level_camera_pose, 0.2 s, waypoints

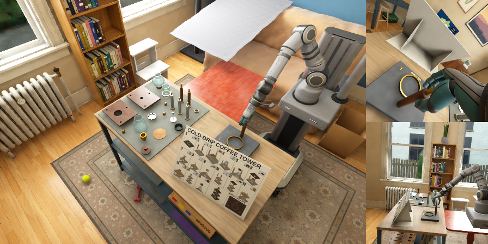R 340 910 785, 0 100 0, -78 0 -63, 31, tips 13 17 105, 18 61 105, 4 61 105. Base. Camera 1063, -1 75 66, 100 1 0
R585728446500600500422500437031t500500500i500500500m500500500 B500500500

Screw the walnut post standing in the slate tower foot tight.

R585728446500600500422500438029t500503500i500497500m500498500
